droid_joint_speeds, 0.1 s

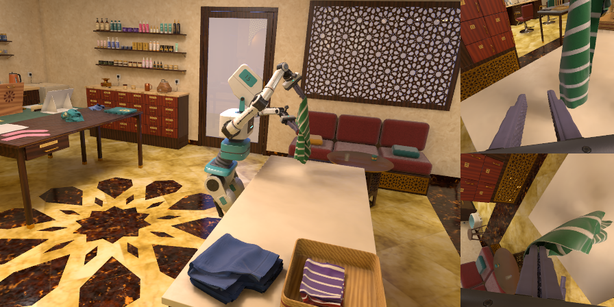R joints 135 17 -71 63 -79 95 -63, 503 -33 565, 57 37 -73, -64 -35 -68, 2. L joints 67 89 -53 130 98 -35 1, 481 208 279, 68 -61 -41, -67 -74 0, 36. Torso joints 299. Base. Camera 628 -2376 857, -24 92 -30, 96 27 5

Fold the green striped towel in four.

[0.24, -0.37, -0.12, -0.67, 0.19, 0.74, -0.01, 1.00, 0.00, 0.01, 0.00, 0.00, 0.01, 0.01, -0.01, 0.72, 0.000, 0.000, 0.000, 0.00]
